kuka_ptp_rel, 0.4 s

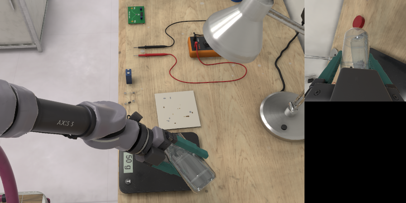R joints 129 52 39 112 -163 40 -169, 113 -810 113, -11 -79 -61, -25 61 -75, 67. Camera -262 -700 901, 58 -3 -82, -5 -100 0

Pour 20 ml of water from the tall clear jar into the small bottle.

GRIP(57.1)
